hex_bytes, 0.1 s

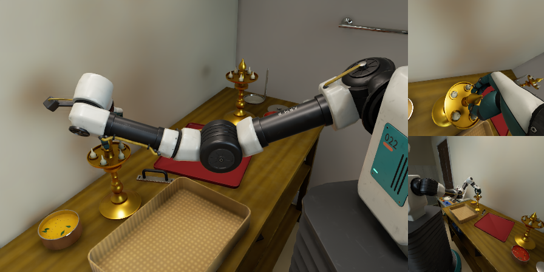R -284 477 727, -1 100 0, -19 0 98, 22, tips 15 27 124, 24 64 125, 6 64 125, -10 42 56, -22 42 51. Base. Camera 728, -1 54 84, 100 2 0

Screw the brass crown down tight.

7FF7F580D7F78017DCE9F7F377282780D83F80D80083281A8008008007FC7F180F800800800
